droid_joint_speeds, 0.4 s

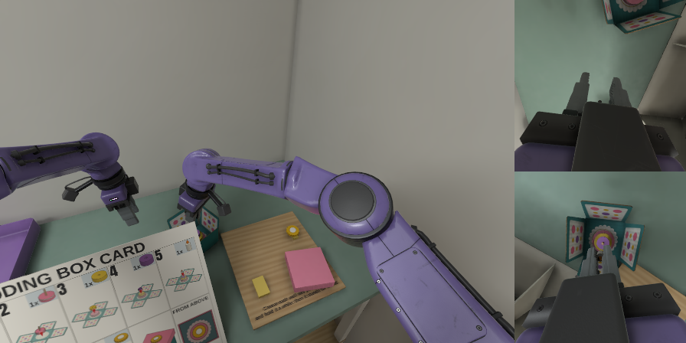R joints 106 -6 58 52 -34 -67 9, 618 103 129, 18 28 -94, 84 -55 -1, 11. L joints 128 13 13 66 4 -74 -50, 629 266 148, 2 -6 -100, -97 -24 0, 35. Torso joints 710. Base. Camera 136 -12 640, 79 -12 -61, -15 -99 0

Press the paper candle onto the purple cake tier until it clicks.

[-0.05, -0.07, 0.00, -0.14, 0.02, -0.04, -0.02, 0.94, -0.01, 0.00, 0.00, -0.01, 0.00, 0.00, 0.00, 0.63, 0.000, 0.000, 0.000, 0.000]
